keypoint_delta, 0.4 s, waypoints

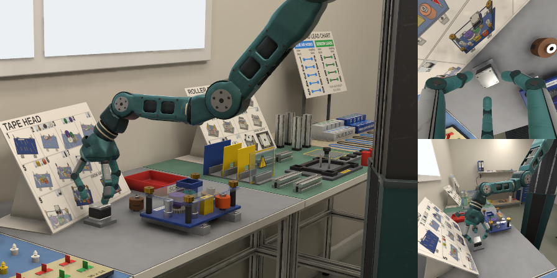R -265 476 1709, 0 100 0, 100 0 -7, 61, tips 0 -39 152, 33 19 153, -34 19 152. Base. Camera 1401, 0 19 98, 100 -3 0

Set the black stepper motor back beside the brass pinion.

R497531504495500501504500500t500500501i500500500m500500501 B500500500
